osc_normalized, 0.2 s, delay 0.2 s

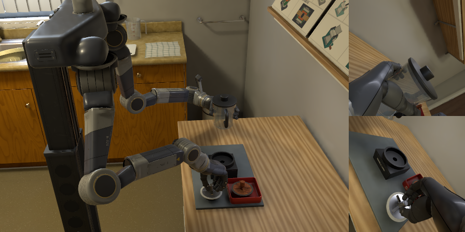R 420 -172 63, 0 0 -100, 87 50 0, 12, tips 15 31 124, 21 61 125, 4 54 126, -13 51 122, -28 54 109. L 515 149 177, 1 -100 0, -100 -1 0, 91, tips 14 8 124, 21 -102 125, 4 -93 127, -12 -94 121, -29 -105 102. Base. Camera 272 -1165 929, 2 87 -50, 100 -5 -4

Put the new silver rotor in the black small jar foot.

[0.002, -0.001, 0.075, 0.000, 0.000, 0.000, 1.00, 0.000, 0.000, 0.000, 0.001, -0.006, -0.002, 0.000, 0.000, 0.000, 0.000, 0.000, 0.000, 0.000, -0.006, 0.000, 0.000, 0.000, 0.000, 0.000, 0.000, 0.000, -0.58, 0.000, 0.000, 0.000, 0.000, 0.000, 0.000, 0.000, 0.000, 0.000, 0.000, 0.000, 0.000, 0.000, 0.000, 0.000, 0.000, 0.000, 0.000]
